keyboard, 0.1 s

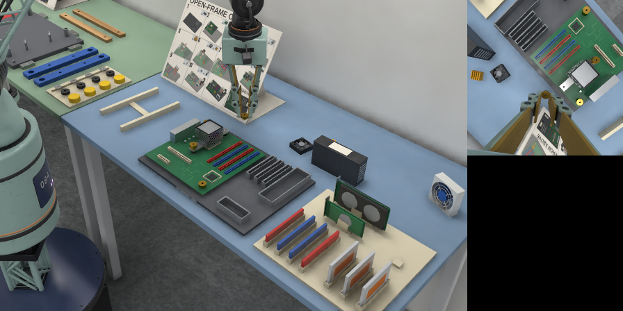R 39 863 1347, 2 100 0, -100 2 10, 19. Base. Camera 1744, 0 61 79, 100 -1 0

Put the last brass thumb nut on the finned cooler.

> a16 f1 s1 q4 x19
